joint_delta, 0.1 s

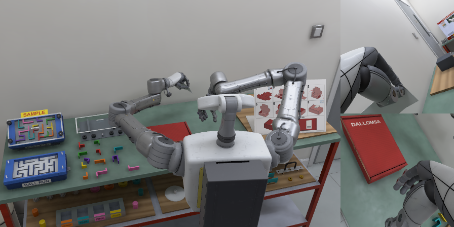R joints 104 51 -87 125 91 -65 56, 516 -21 192, -27 -23 -93, 71 61 -36, 59, tips 12 13 134, 25 88 136, 6 89 135, -11 89 131. L joints 73 47 -79 72 14 17 72, 828 59 208, 39 -58 -72, -40 59 -70, 0, tips 18 -46 132, 18 -56 134, 7 -49 68, -11 -46 60. Torso joints 689. Base. Camera -975 294 1274, 82 -6 -57, -7 -100 1

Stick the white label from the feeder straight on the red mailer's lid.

R496505499499499503494499t500500500i500500500r500500500 L504494496494501500501500t500478489i506531481m500500500r500501501 B483521526
